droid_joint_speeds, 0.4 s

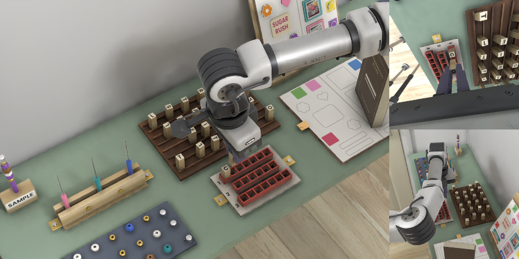R joints 40 106 -91 105 -77 92 -17, 710 81 828, -3 -14 -99, 99 -16 0, 11. Torso joints 498. Camera 247 573 1769, 46 -40 -79, -67 -74 -2

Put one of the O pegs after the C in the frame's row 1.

[-0.01, -0.06, -0.09, 0.03, -0.10, -0.07, 0.04, 0.94, 0.000]
